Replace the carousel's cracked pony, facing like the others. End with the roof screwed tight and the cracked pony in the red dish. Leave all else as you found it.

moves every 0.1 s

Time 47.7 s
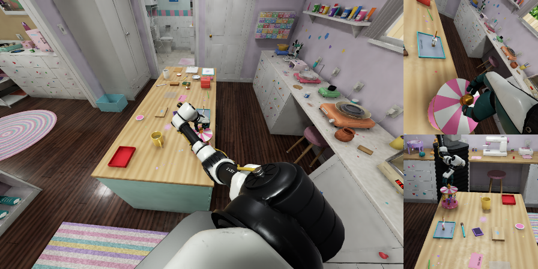C547 R498652403498600501583501556033t516523624i524570625m506571625r490541566l479540559e512616316 E456547

R499500497499544498500
R499500497499538499500i500496500m500495500
R500500498499528500500t500498500i500496500m500495500
R500499498i500496500m500495500
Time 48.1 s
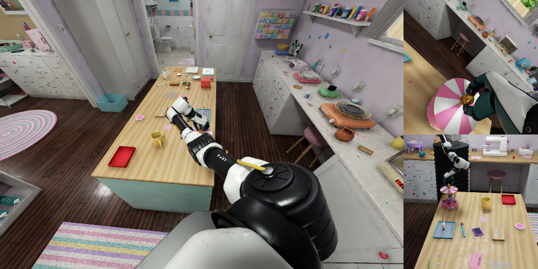C547 R498652403500600500600500505025t515526624i524565625m506565626r490541566l479540559e500601325 E456547

R500500498500502500500i500496500m500500499
R499500498500497500500i500496500m500501499
R499500499500490500500i500498500
R499500499500476500500t501506499i499498499m500496499
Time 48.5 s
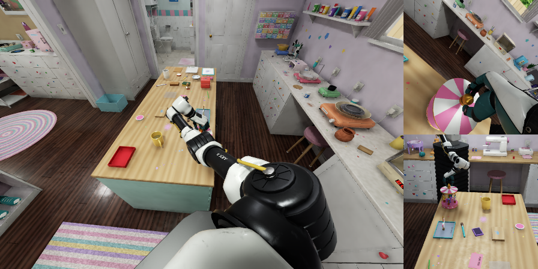C547 R498651403500600500600500508026t515523624i524563626m507565625r490541566l479540559e500602325 E456547

R500501499500466500500t501513498i499495498m499492498r500500497l500500498
R500500499500458500500t502517496i498492497m499490497
R499500499500451500500t501512497i499493498m500493498r500500497l501500497
R499500499501445500500t500510498i499494499r500500497
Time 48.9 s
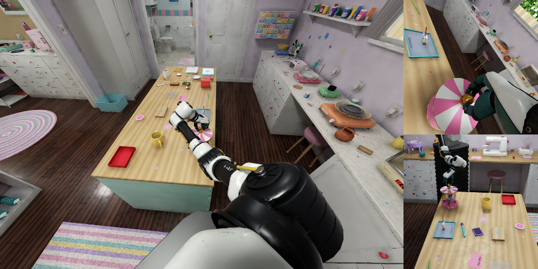C547 R498652403500600499579501562020t516527624i523562625m506562625r490541563l479540557e512616315 E456547

R500500499501443500500l501501498
R500500499500443500500t500513497i499493498r500500497l500500498
R499500499500443500500t500515496i499492497m499493497l500500498
R499500499500443501500m499492497r500501497l500500498
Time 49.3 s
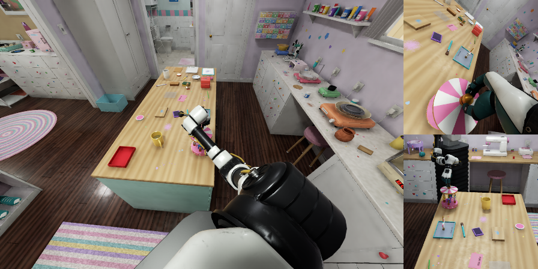C547 R498651403501600500510500599020t515527624i524562625m506562625r490541560l479540554e534622310 E456547

R499500499500443501500t500515496l500501498
R499500499500445501500r500501498l500501498
R499500499499450501500
R500500499499453501500r499501498l500501499
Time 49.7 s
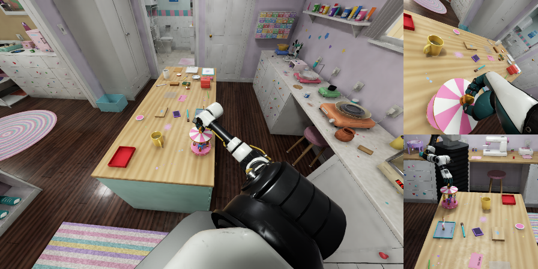C547 R497651403501600500438501578020t515527624i524562625m506562625r490542557l479541552e551614315 E456547

R500500499499455501500
R500500499500456501500
R500500499500457500500
R500500499500459500500
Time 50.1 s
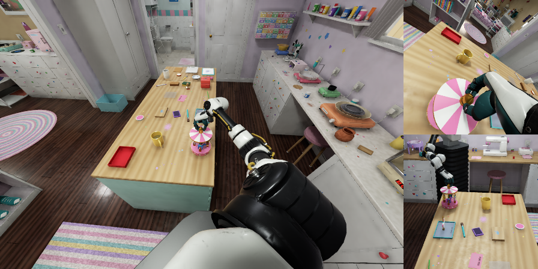C547 R498651403501600500404501527020t515527624i524562625m506562625r490542556l478542551e548606324 E456547

R500500500500460500500
R500500499500469501500
R499500499500484500500
hold
